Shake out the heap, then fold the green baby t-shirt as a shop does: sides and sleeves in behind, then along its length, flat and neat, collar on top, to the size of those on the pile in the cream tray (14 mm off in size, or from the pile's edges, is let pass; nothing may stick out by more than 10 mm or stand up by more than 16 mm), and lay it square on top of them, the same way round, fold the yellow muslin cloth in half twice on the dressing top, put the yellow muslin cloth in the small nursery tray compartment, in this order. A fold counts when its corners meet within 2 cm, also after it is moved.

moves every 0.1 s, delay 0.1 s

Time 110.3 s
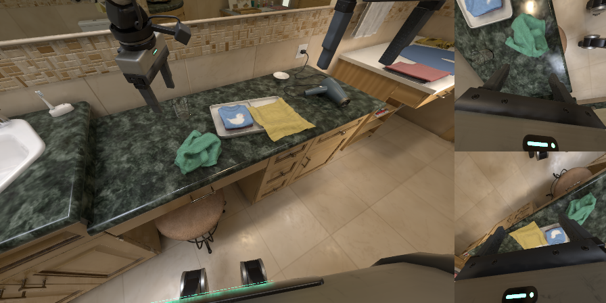C550 R557527321500600500401500486110e602476265 L459556340502598518491519402078e413486276 E492550

L490515504502481496497e487513502
L490515504503481495500e489511501
L491515504503481495497e490510500
L491516504502481495500e490512501
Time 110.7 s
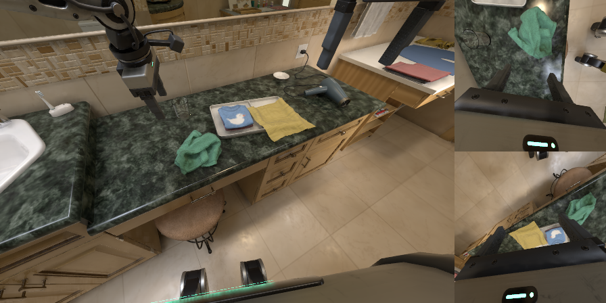C550 R557527321500600500401500486110e602476265 L455563342503597523520522404072e408490276 E492550

L490515505502482495497e489515502
L490515504502482495500e490512501
L490515504502482495497e493508500
L491515504502482495500e492510500
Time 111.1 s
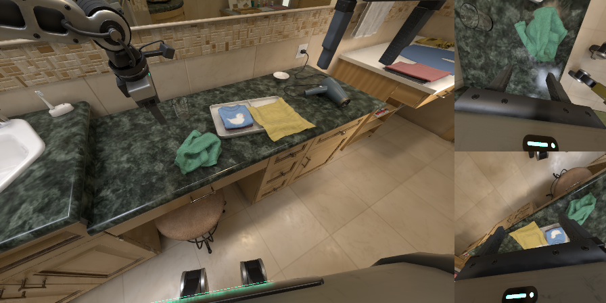C550 R557527321500600500401500486110e602476265 L451570344503596526547522414066e404495277 E492550

L491514504502483495497e490514500
L491514504502483495500
L491514503502483495500
L492513503502484495500e492511499
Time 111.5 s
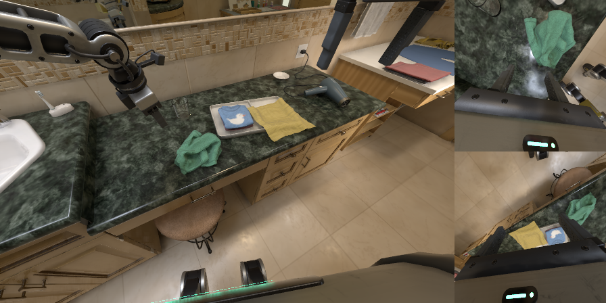C550 R557527321500600500401500486110e602476265 L447576345503595530569520430063e401500277 E492550

L492513503502485494495e490515499
L492513504502485494500e492512499
L492512504502485495500
L492511503501486495500
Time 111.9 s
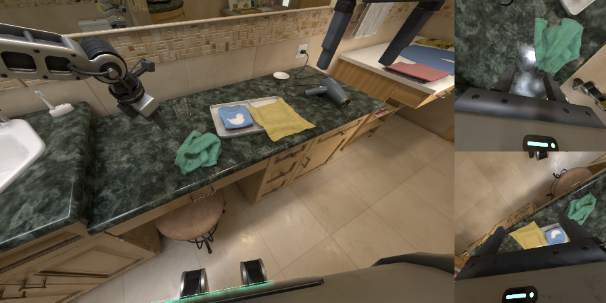C550 R557528321500600500401500486110e602476265 L444582347504594534584515448058e398505277 E492550

L493511503501487495496
L493510503502488495500e494510498
L494510502502489496500e492513497
L494509502501489496500e494511498
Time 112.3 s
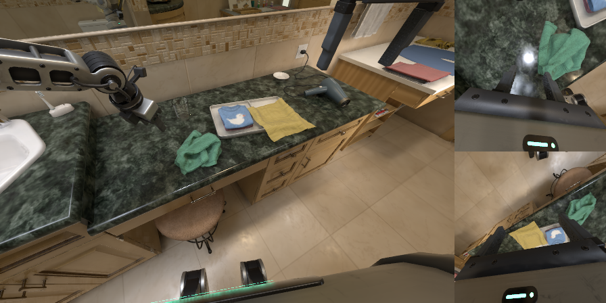C550 R557528321500600500401500487110e602476265 L440586348504593536593509466054e396509276 E492550

L494508503501490496497e496508499
L495508503501491496500
L496508502501491496500
L496507502501492497500
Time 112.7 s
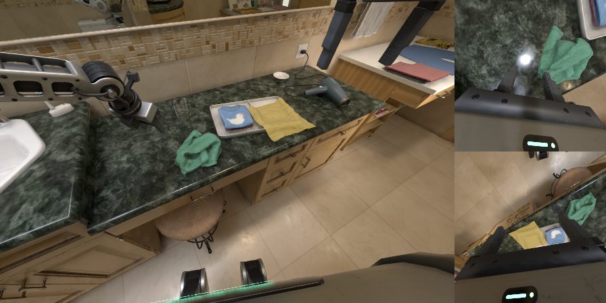C550 R557527321500600500401500486110e602476265 L438590349504592538598504480051e394512276 E492550

L496505501501494497500
L497503500500496498500
L499501500
hold
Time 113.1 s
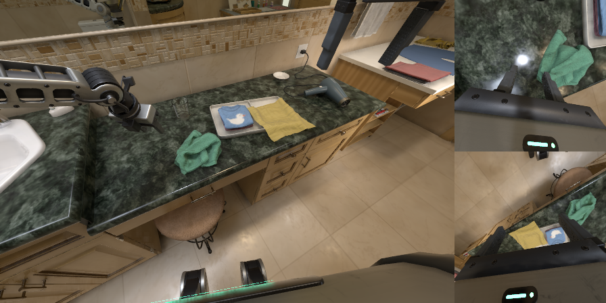C550 R557528321500600500401500486110e602476265 L437592350504592539599500488051e394513275 E492550

hold
hold
R500500500500501500500
R502500501501503500500
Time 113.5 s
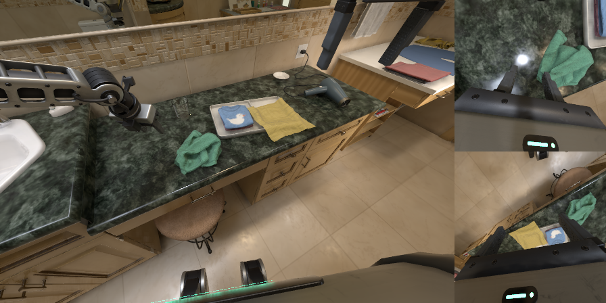C550 R557528321500600500401500487110e602476265 L437592350504592539599500488051e394513275 E492550

R504500502501505501500
R506499502502508502500
R508499502503511502500
R510499502503514503500
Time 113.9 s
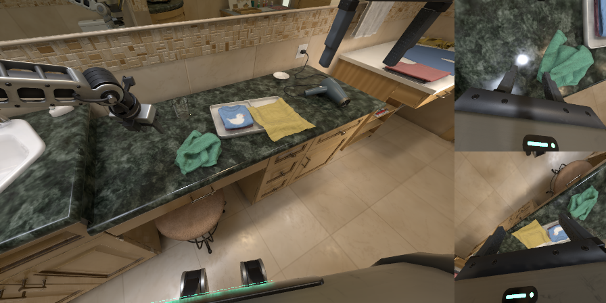C550 R559527322498600503400498498110e604477263 L437592350504592539599500488051e394513275 E492550

R512499503503516504500
R514499504504519505500e508503487
R515499504504521505500
R516499504504523506500
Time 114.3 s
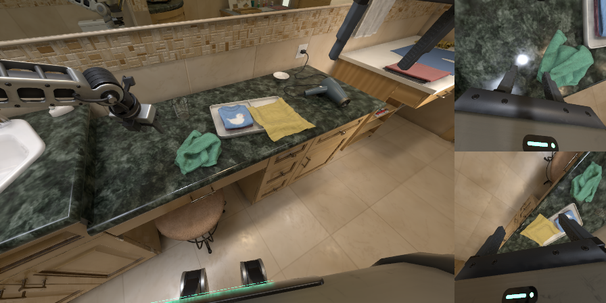C550 R565527323493599510404490525110e608479258 L437592350504592539599500488051e394513275 E492550

R518500505504525508500
R518502505504527510500
R518503505503529511500e513511483
R517503505503531512500
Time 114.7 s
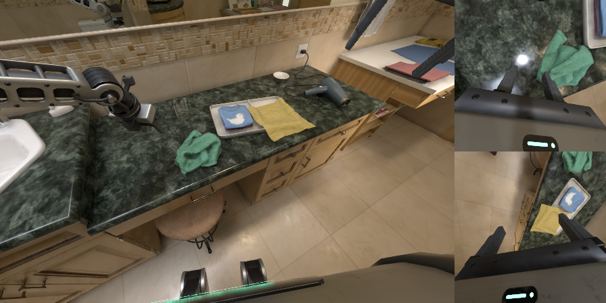C550 R572527325484597519423476560110e614484252 L437592350504592539599500488051e394513275 E492550

R516504505502532514500
R515506505501532516500
R514507506500532517500
R511508507499532519500
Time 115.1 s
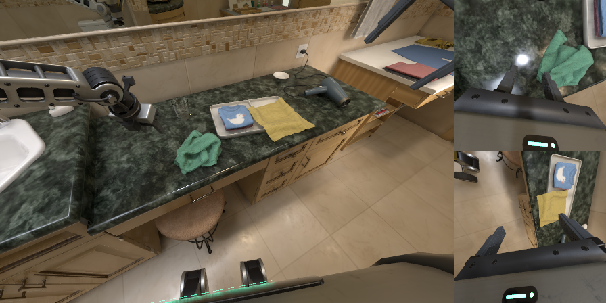C550 R579530328475592531467462586110e620491245 L437592350504592539599500488051e394513275 E492550

R507509508498532521500e514525489
R504510509497532523500e513528493
R500511510496531524500e512529495
R495510510494529525500e510528498
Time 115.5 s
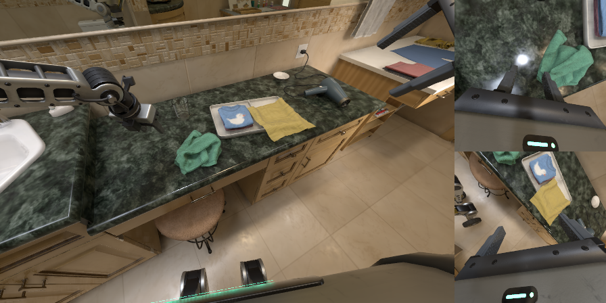C550 R581534332462582542522464590110e625503242 L437592350504592539599500488051e394513275 E492550

R490510511493528526500e508527501
R486510512491527527500e507528504
R482509513489525528500e506529508
R477508513487522529500e504527512
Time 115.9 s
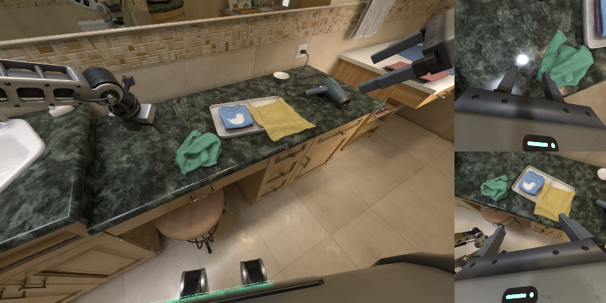C550 R575538337450571550565493576110e628515244 L437592350504592539599500488051e394513275 E492550

R473509513485520529500e502526517
R470510514482519528500e500525521
R466513514479517527500
R464518514475515525500e494524531 Le501500500
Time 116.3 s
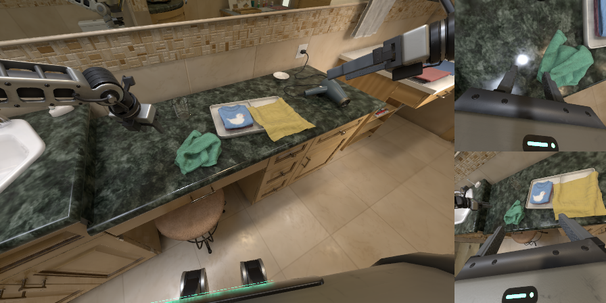C550 R562542343436560549576540551110e628526253 L437592350504592539599500488051e394513275 E492550

R461522513472513522500e490523537
R457524512470512518500e487518539
R455530509467511515500e482519541
R454531507466510511500e479516541
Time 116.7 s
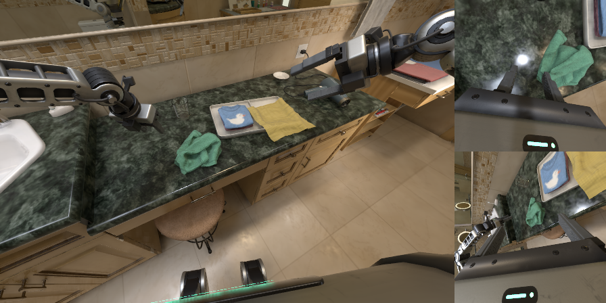C550 R544553348427559535565575511110e623535269 L437592350504592539599500488051e394513276 E492550

R453534503465509507500e474512543
R452531500467509503500e472510540
R452530497469509499500e469508538
R455529494471509496500e468504535
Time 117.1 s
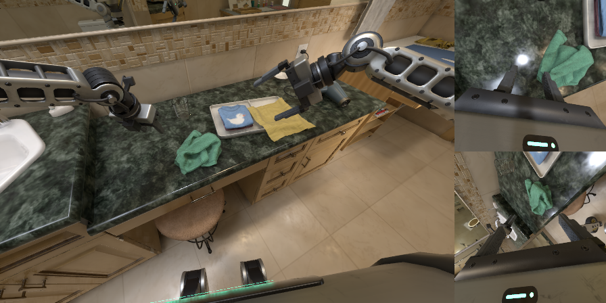C550 R523567348427567513560572465110e611540287 L437592350504592539599501488051e394513276 E492550

R458527493473509494500e467501532
R461524492476509491500e467497529
R464522490479509490500
R468520490482510489500
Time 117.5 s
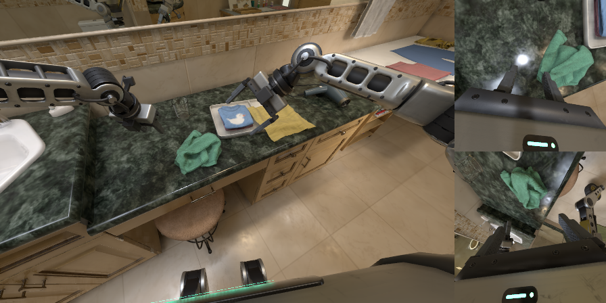C550 R506578344436576496560547435110e596539300 L437592350504592539599501488051e394513275 E492550

R473519490485510488500
R476517491487509487500e469491517
R479515492489509487500e471491514
R482513493492509488500e473491512
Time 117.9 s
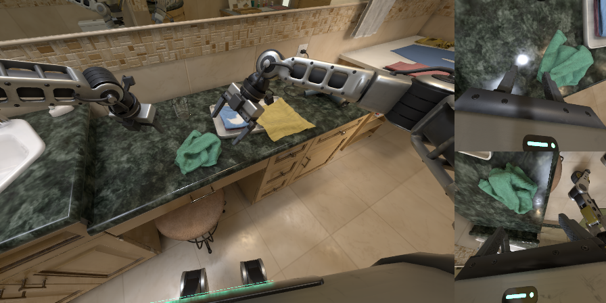C550 R495585341450586487556521420110e583537307 L437592350504592539599500488051e394513276 E492550

R485512493494509489500e477493509
R488509495495508490500e479494507
R491508496496507491500e481494506
R492507497497506492500e483494505
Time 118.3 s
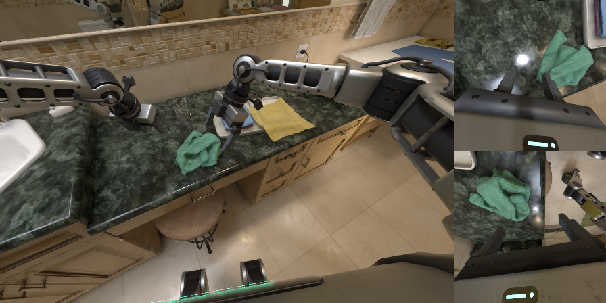C550 R490590338462591485548506412110e573534310 L437592350504592539599500488051e394513276 E492550

R494506497498505493500e485495504
R495503498499504495500
R497503499500503497500
R498502499500502498500
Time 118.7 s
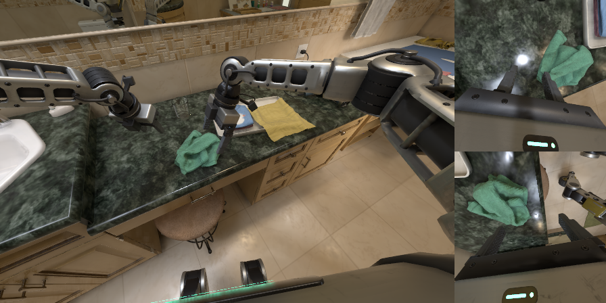C550 R488592337468594486542501409110e569532312 L437592350504592539599500488051e394513276 E492550

hold
R500500500
hold
hold
R497504500500500499494
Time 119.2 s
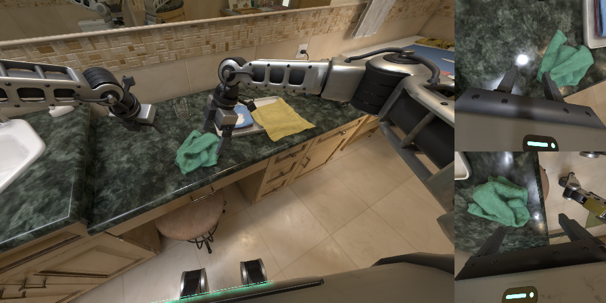C550 R488592337469594486542500409110e568532312 L437592350504592539599500488051e394513275 E492550

R493508499500500499484
R490511499501499498500
R489512500501500498489
R488514499501500498500
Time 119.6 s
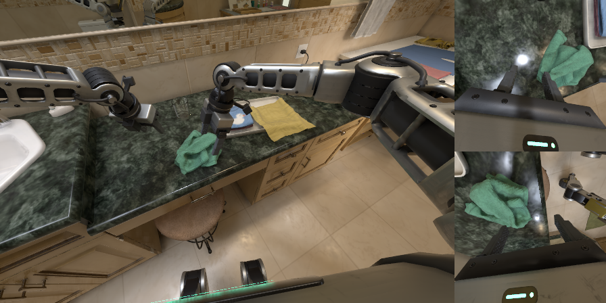C550 R484596337471595487542500409083e563534312 L437592350504592539599500488051e394513275 E492550

R487515499501500497488
R486516499502500497500
R486517499502500497488
R486517499501500497500
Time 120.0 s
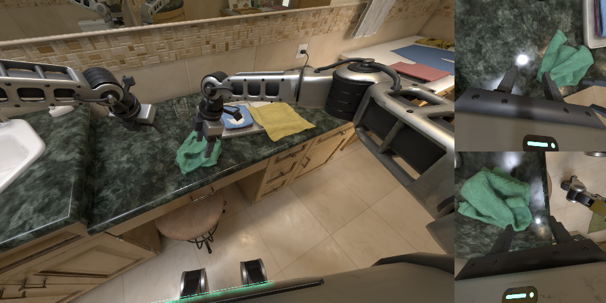C550 R478603337476596489542500409059e556536312 L437592350504592539599500488051e394513276 E492550

R486516499501500498490
R486517499501500498500
R488517499501500498494
R489516499501500498500
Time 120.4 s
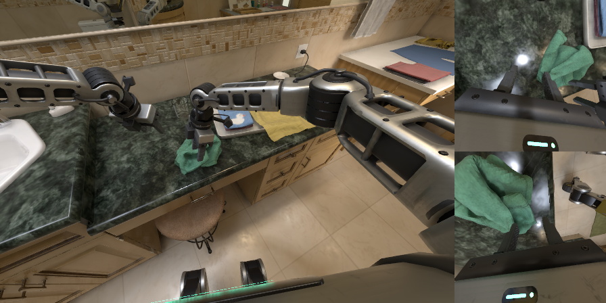C550 R472610336479597490542499409043e547540312 L437592350504592539599500488051e394513275 E492550

R491515499501500498497
R493514499
R495512500501500499500
R496512499
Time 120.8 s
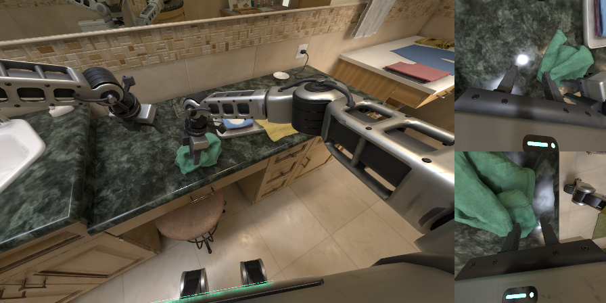C550 R469616336481598491542499409040e542543310 L437592350504592539599500488051e394513275 E492550

R497511499
R499511500
R499510499
R499510499
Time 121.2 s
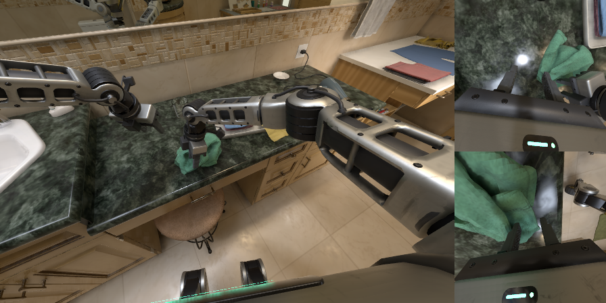C550 R468621336481598491542500409040e540546309 L437592350504592539599500488051e394513275 E492550

R498510500
R499510500
R499509499
R499508499
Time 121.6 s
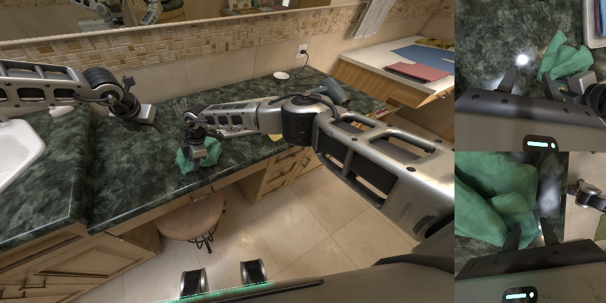C550 R468625335481598491542500409040e538548308 L437592350504592539599500488051e394513275 E492550

R499507500
R500506500
R500505499
R500503500
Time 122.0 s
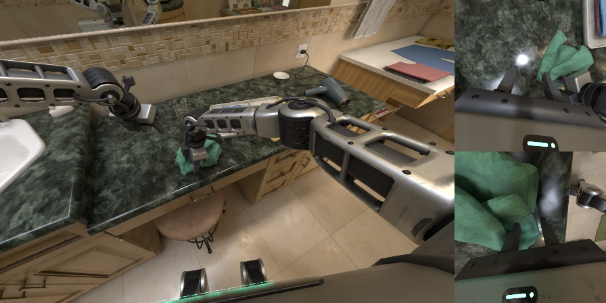C550 R467627335481598491542500409040e537549308 L437592350504592539599500488051e394513276 E492550

hold
hold
R500503499500500500493
hold
hold
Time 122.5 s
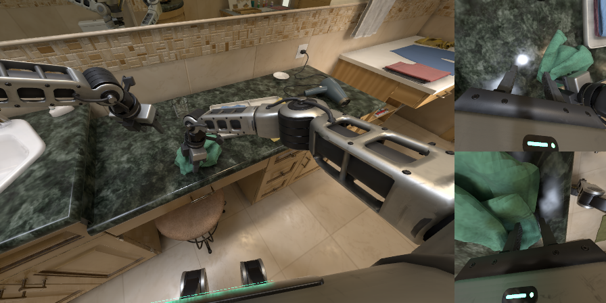C550 R467627336481598492542501409033e537549308 L437592350504592539599500488051e394513276 E492550

hold
R501502499499499500490
R501502499499499500490
R501503499499500499504
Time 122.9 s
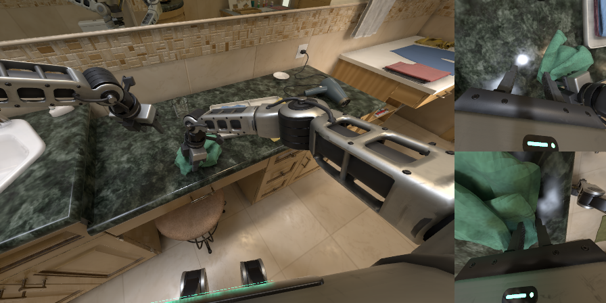C550 R467627336480598492543501410023e538549308 L437592350504592539599500488051e394513276 E492550

hold
R501503499499500500490
R501503500499500500490
hold
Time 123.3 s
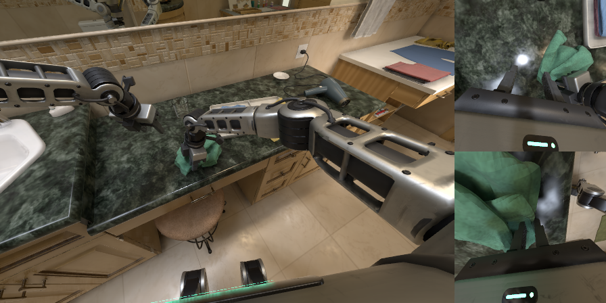C550 R467627336481598491542500409017e537549307 L437592350504592539599500488051e394513276 E492550

R501503499500500499503
R501503499500500500495
hold
hold
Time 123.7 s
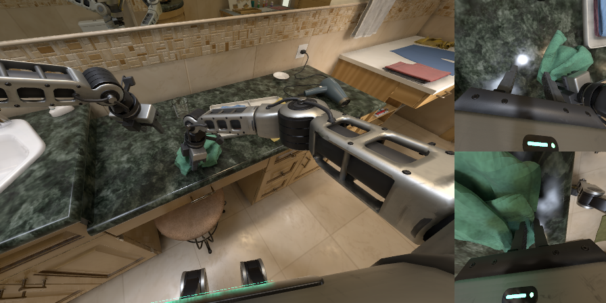C550 R467627336480598492542501409013e538549308 L437592350504592539599500488051e394513276 E492550

R501503499499500499500
R501503499499500499495
hold
hold
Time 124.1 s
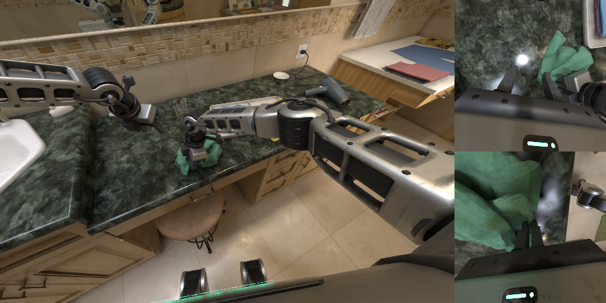C550 R467627336481598491542500409006e537549307 L437592350504592539599500488051e394513276 E492550

R501503499500500500495
hold
hold
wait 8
R501502499502500500500 L501502501
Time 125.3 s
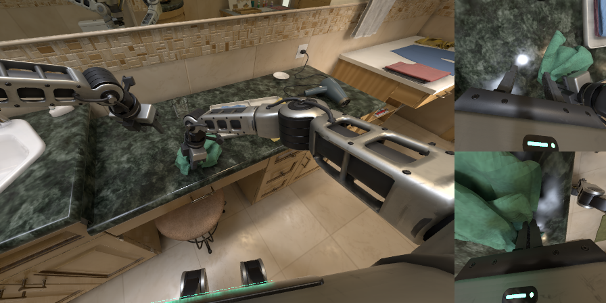C550 R467627336480598492542501409003e537549308 L437592350504592539599500488051e394513276 E492550

R501501499506501502500 L501503502499500500500
R501500500509501504500 L502504502498500500500
R501499500511501504500 L503504502498499500500
R501497499512502505500 L503504503498499500500
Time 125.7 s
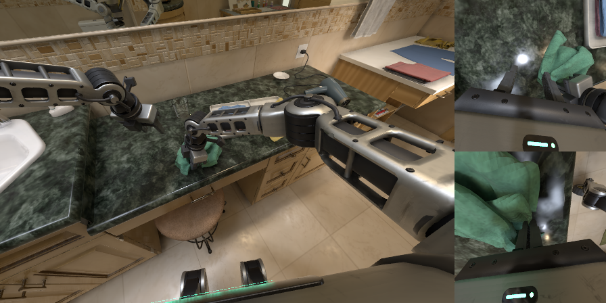C550 R467627335477597501541511410003e543547309 L437593350504593537599500488051e395514277 E492550

R500496499513502505500 L503505503498500500497
R500496500513501505500 L504505503498500500500
R500496499513501505500 L504506503497499500500
R501496499512501506500 L504506503497499501500
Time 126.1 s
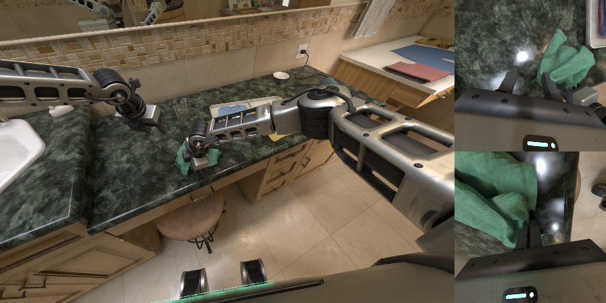C550 R468626335471593520538531413003e549544311 L439595352504594534599500489048e398515280 E492550

R500496499512501506500e513508499 L503506503497499501500
R500496499511501505500e513516497 L504506503
R500497500509502504500e511517496 L504507503498499500500
R500497501506501503500e509515496 L505507503497499500500
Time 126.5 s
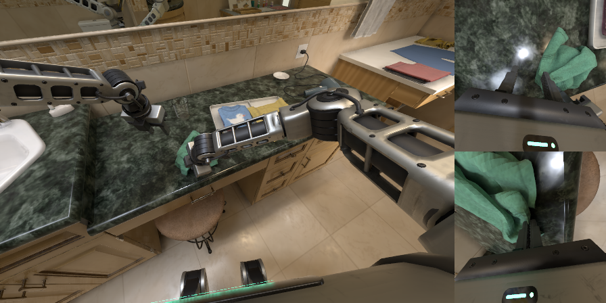C550 R468624334464586536533548419003e554549310 L441598353503595531600500490048e401517282 E492550

R500498500504500501500 L505507502
R500499500503500500500 L505508502498500500500
L506509502497499500500
L507509503497499500500
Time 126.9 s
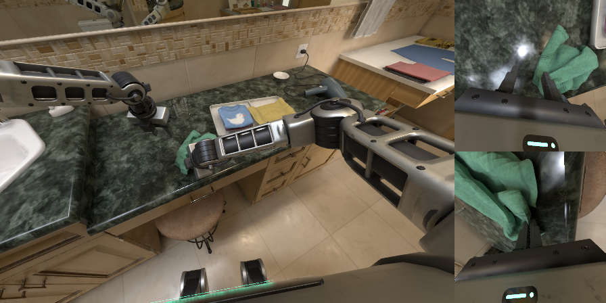C550 R468623335463583541532553421003e555551309 L443601354502596527600500491048e404519285 E492550

L508510503497499500497
L508512503
L508513503498500501500
L508513503497499501500
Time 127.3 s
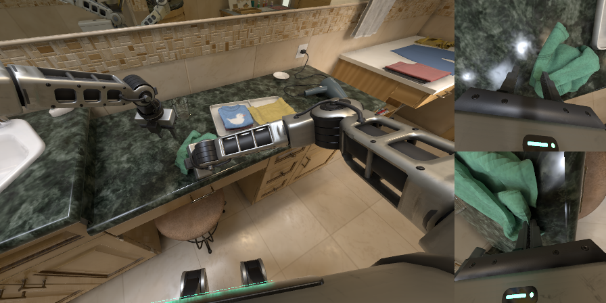C550 R468623335463584541532553421003e555551309 L446606355502597523600500492045e409523288 E492550

L509512503497499500500
L508512502497499500500
L508511502
R500500500500500501500 L508511503498500500500
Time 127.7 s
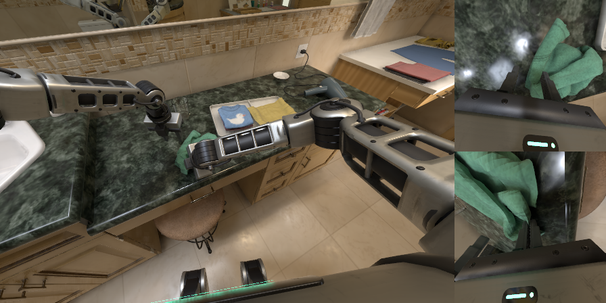C550 R468623335463584541532553421003e555551309 L450611356501598519600500494045e414527291 E492550

L507510503498500500500
L505508502
L504506501499499500500
L502503501
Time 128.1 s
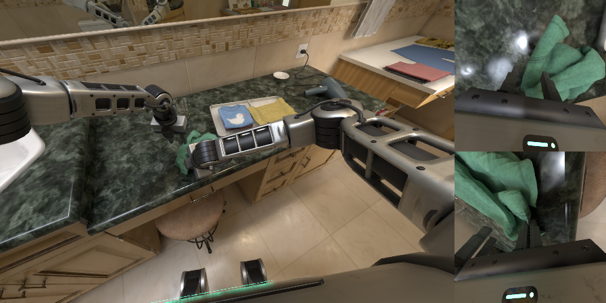C550 R468623335462583541532553421003e556551309 L452615357501599517600500494045e418530293 E492550

hold
hold
L500500500
L500501500
L500504500
